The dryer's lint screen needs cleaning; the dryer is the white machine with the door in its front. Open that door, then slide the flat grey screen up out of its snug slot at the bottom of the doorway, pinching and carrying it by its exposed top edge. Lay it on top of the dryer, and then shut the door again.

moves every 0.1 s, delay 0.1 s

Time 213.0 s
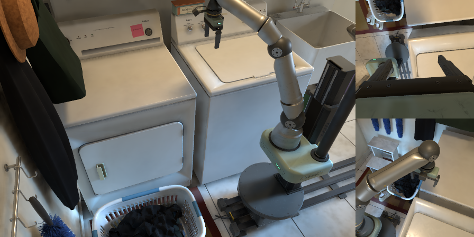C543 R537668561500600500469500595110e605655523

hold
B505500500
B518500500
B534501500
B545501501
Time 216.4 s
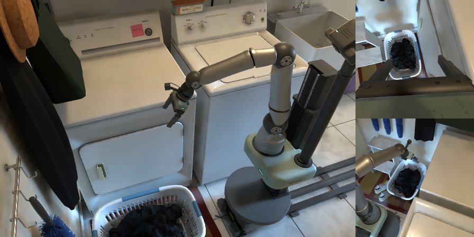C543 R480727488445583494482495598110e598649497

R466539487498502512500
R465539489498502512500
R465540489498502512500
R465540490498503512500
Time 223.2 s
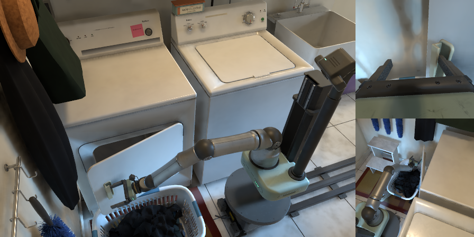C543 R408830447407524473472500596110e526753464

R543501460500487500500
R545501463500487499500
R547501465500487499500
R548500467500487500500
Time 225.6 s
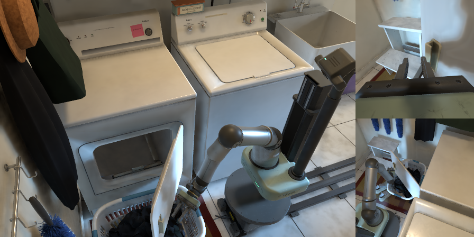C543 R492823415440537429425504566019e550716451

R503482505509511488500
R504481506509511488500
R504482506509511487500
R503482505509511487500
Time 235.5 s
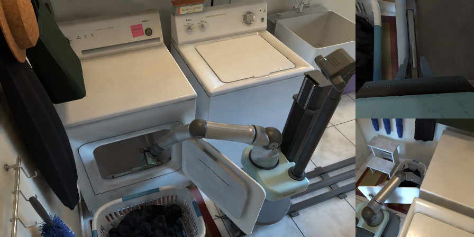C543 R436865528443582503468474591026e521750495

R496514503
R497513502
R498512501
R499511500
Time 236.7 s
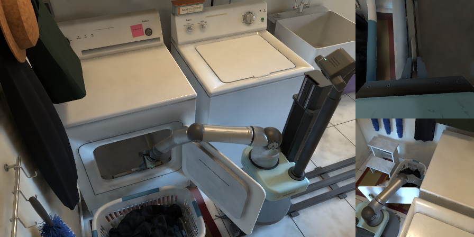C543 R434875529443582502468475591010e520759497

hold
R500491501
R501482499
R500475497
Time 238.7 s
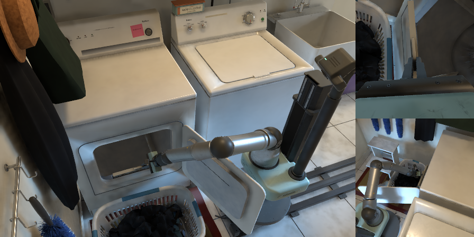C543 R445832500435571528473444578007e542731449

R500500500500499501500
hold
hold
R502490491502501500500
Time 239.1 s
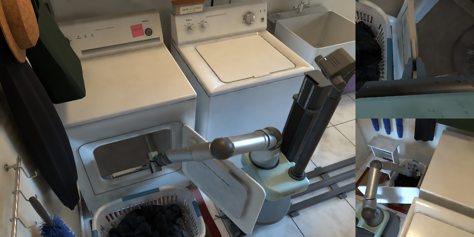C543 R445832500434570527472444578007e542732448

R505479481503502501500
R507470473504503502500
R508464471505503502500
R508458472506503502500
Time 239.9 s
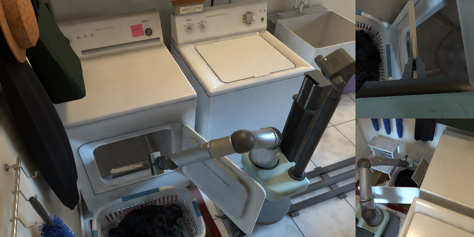C543 R450801481434562542480432570007e560714442

R502450488508502502500e519482503
R501449489508502503500
R501448490509502503500
R501448491509501502500
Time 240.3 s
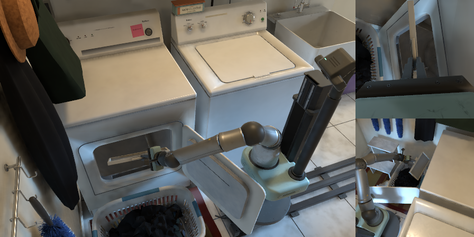C543 R451778475433554551485423562007e569705444

R501448492509501502500
R500448494510502503500
R499448495510502503500
R498447499510502503500
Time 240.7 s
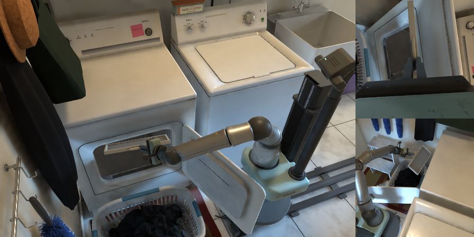C543 R451755472433544560489415551007e575700446

R497446501511502502500
R496447504511502502500
R494448509511502503500
R491452518512501503500
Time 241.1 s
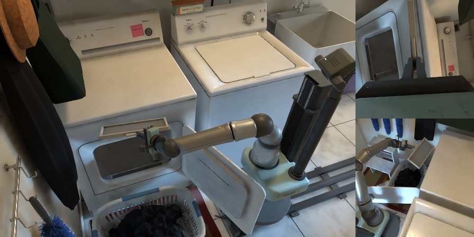C543 R450731473434532568493407537007e577698447

R488459527512501502500
R485473538509501502500
R483488544507501502500
R483499548506500502500
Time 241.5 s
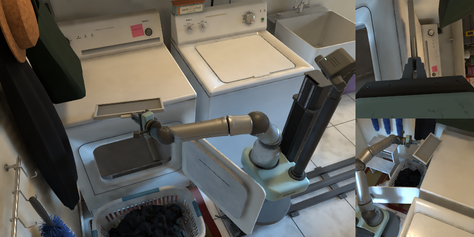C543 R444716487434519573496403522007e573697450

R483505548504500501500
R483507548503500500500
R483507548503500501500
R485507546503500501500
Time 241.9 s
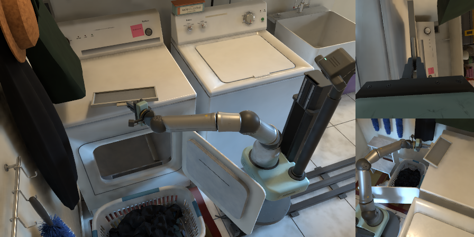C543 R436718509434514574497401516007e565700454

R486508541503500500500
R489508531503500501500
R493510522
R495511514501500500500
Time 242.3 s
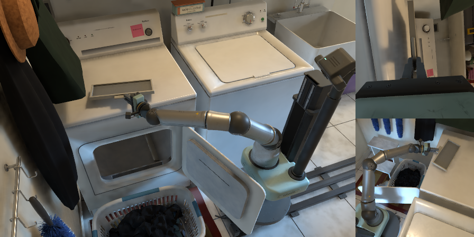C543 R431722525434510575498401512007e557705458

R497513511501500500500
R497514507
R498514506502500500500
R499508504
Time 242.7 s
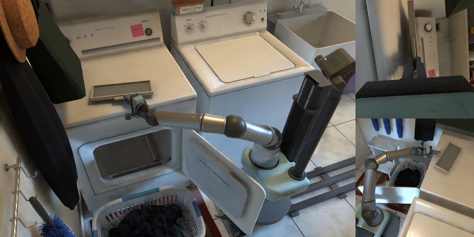C543 R429728529434510575498401511007e553708457

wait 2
R500500499
hold
R500500500
R500499501498500500538
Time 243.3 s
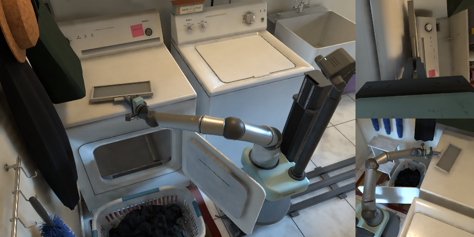C543 R429729530434509575498401510007e552710456

R499496503494500499500
R499493504490500499500
R499497505487500498500
R499498505485500497510
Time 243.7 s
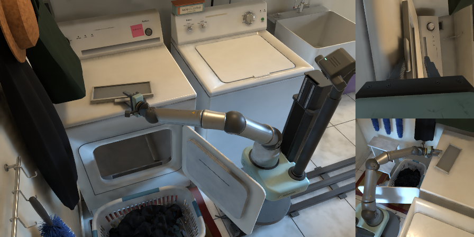C543 R429727531434516574497402519045e553705462

R499497505483500497500
R499500504483500497500
R499500504484499497500
R499499504484499498500
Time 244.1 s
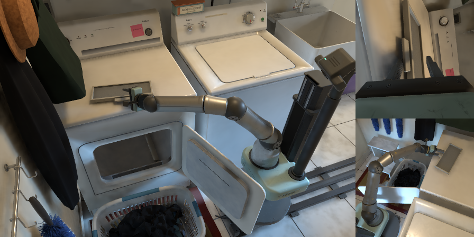C543 R428727533436536567493410542055e555698476

R499499505483500498500
R501500501485500497500
R505499495488500498500
R509497487491500499500
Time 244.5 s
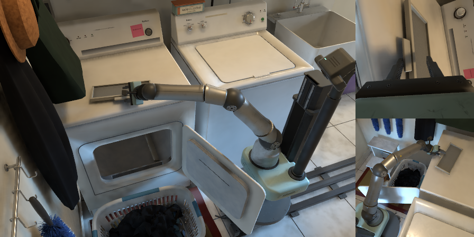C543 R428727534437554556490423563055e555696487

R513496483493499499500
R518495478492498498500
R524490474491498498500
R524488474491497498500
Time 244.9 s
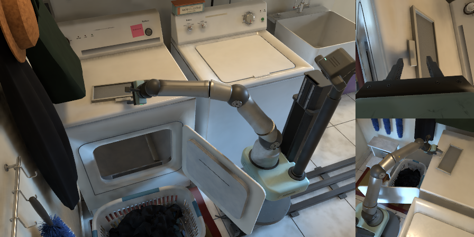C543 R433725528438561549488431571055e561692489

R521489478492497498500
R514493485494498499500
R506497493
hold
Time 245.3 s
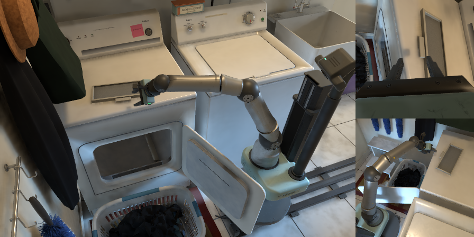C543 R443720517437568538483441579055e570686489

hold
hold
R512504493499500497460
R526509486498501495460
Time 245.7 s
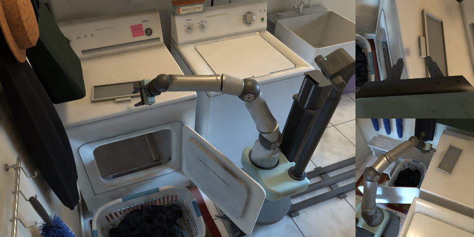C543 R444721517438569537483442579053e570686489

R537511480498501494463
R542514476497501492500
R545514474496501491500
R546515474496502490500
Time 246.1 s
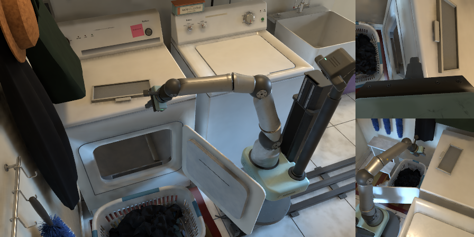C543 R461726507446576535478447582000e581681489

R546515474497502491500
R546515474497501491500
R546514474496501490500
R546515474496502490500
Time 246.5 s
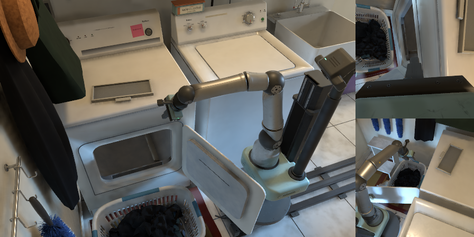C543 R481732496457584532473454585000e594677491

R546515474497502491500
R546514474497501491500
R546514474496501490500
R546515473496502490500
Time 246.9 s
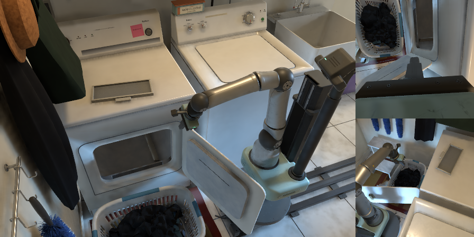C543 R501739484469591528469462587000e604675494

R546515473496502491500
R546514473496502491500
R547514474496501490500
R546514473496501490500
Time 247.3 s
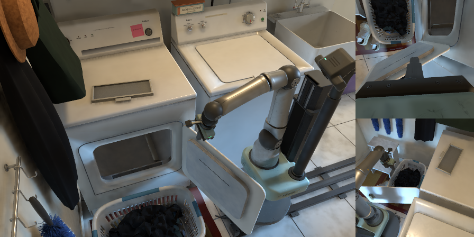C543 R522745473482596524467472590000e612674497

R546513473496502491500
R546513473497502491500
R546514473497501490500
R546514473496501490500
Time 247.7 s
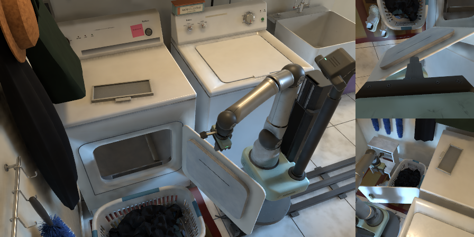C543 R542751461496598519466480592000e617675500

R547513473496502491500
R547513473496502491500
R546513473496501490500
R546514474496501491500
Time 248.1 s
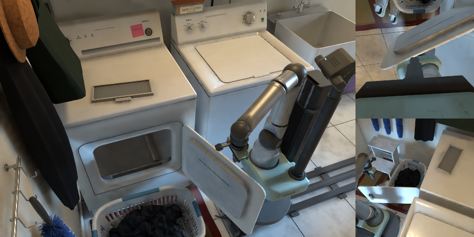C543 R563757449509599514466490593000e620675502

R548515478496502491500
R549516484496502492500
R544520498497501494500
R538524510
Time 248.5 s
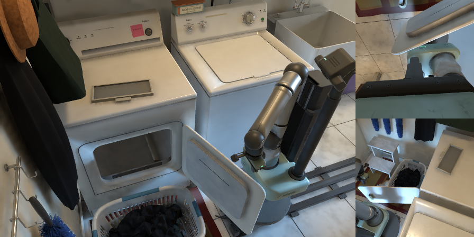C543 R584764442521597509467498594000e622675503

R523530510
R509534505
R501534501500500499500
R498528498
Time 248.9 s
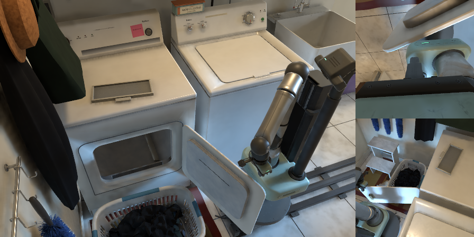C543 R592778445522597508467500594000e624675505

R498516498
hold
R500500500
hold
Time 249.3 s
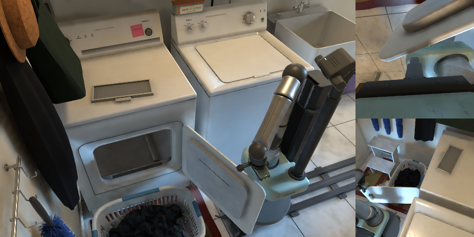C543 R592784445523597508467500594000e620675501

R499500499
R492500493
R483500487
R478500484
R475500483499500502500
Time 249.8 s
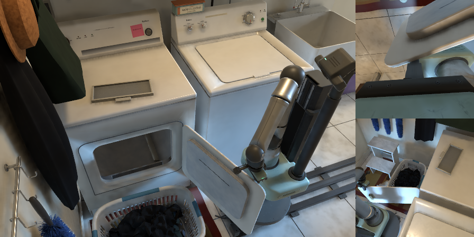C543 R587784441523597508467500594000e617674497

R466500481499500504500
R458500479499500505500
R452500479500500505500
R450500480501500506500
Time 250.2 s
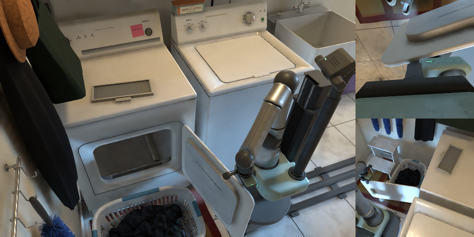C543 R571784432517598507467499594000e608675488

R449501482503500507500
R449500484504500507500
R448500486504500508500
R448500489504499508500
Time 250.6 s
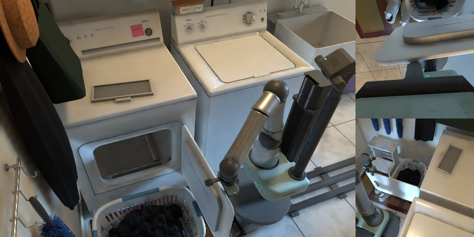C543 R548784424508599512467491594000e595679477

R447500492504499508500e479512477
R446500495505499508500
R447501497505499507500
R446501500504499507500
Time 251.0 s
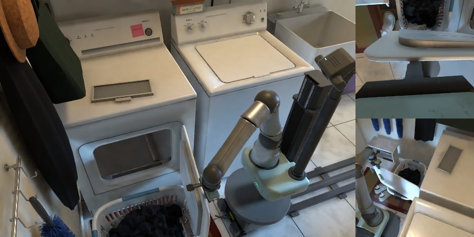C543 R524784421497598519467481592000e585684467

R445500503504499508500
R446500506505498508500
R447500508505498508500
R447500511505498508500
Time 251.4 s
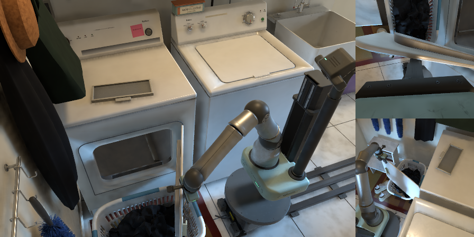C543 R500784423486595526468470590000e574691460

R447500514505498508500
R448500517505498508500
R450500520505498508500
R451500523505498508500
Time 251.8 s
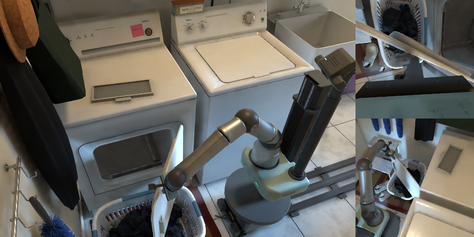C543 R477784430474591533470460586000e565699456

R452500525505497508500
R452500528506497508500
R455500530506497508500
R457500533505497508500
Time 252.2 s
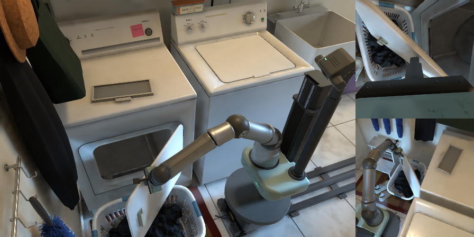C543 R455784441463584539471449581000e556707456

R460500535505496507500
R463500536505497507500
R469500533505497507500
R474500530504497506500
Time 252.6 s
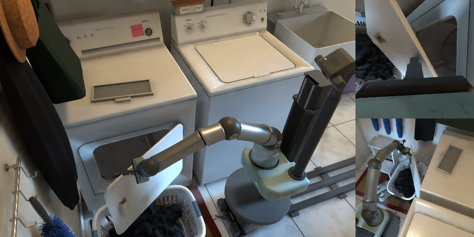C543 R438784457453576544474440576000e549712459

R477500529504497505500
R478500530503497505500
R481500529502498504500
R484500526501498503500
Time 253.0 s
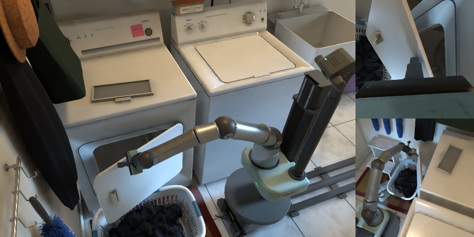C543 R428784470445570545475435571000e545715462

R485500524501498503500
R486500525500498503500
R488500523
R489499521499499501500
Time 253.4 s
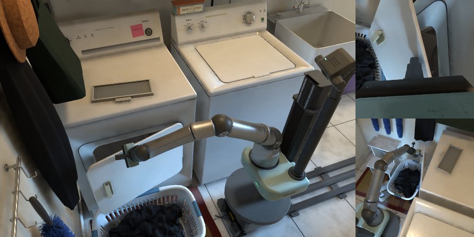C543 R422784481441568544476433570000e542716467

R489500518
R490500518
R491500516
R491501516
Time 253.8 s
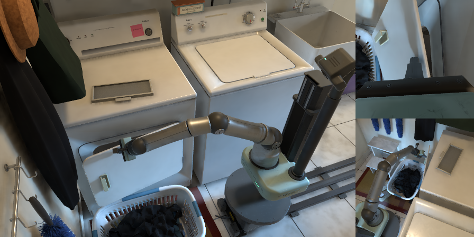C543 R417784489440568543475433570000e538718472

R492500515
R493500514
R494500513
R494501512
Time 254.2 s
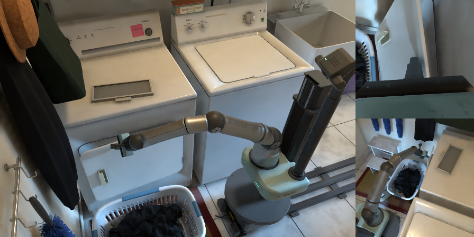C543 R414784496440568543475433570000e536720476

R495500512
R495499511
R497500506
R499500502
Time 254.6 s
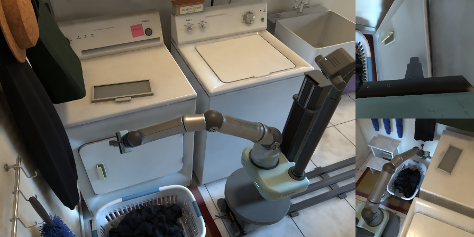C543 R411784501440568543475433570000e534722479

hold
hold
R508496491
R516491482500500500540
